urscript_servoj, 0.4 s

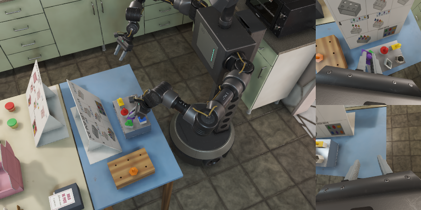R joints 96 54 -100 118 -58 -25 -49, 579 -292 186, 56 17 -81, 28 -96 0, 52. L joints 91 39 -81 102 -70 -17 -58, 639 199 242, 51 -26 -82, -46 -89 0, 13. Torso joints 745. Camera 819 1014 1501, -21 -53 -82, -94 35 2
servoj([1.6696, 0.9459, -1.7445, 2.0570, -1.0054, -0.4351, -0.8467]) # right
rq_move(135) # right
servoj([1.5872, 0.6831, -1.4080, 1.7866, -1.2300, -0.3037, -1.0137]) # left
rq_move(224) # left
set_torso([0.745])

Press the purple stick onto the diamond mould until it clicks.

servoj([1.6688, 0.9459, -1.7445, 2.0564, -1.0044, -0.4353, -0.8477]) # right
servoj([1.5687, 0.5439, -1.4325, 1.9107, -1.2127, -0.3349, -0.9611]) # left
rq_move(240) # left
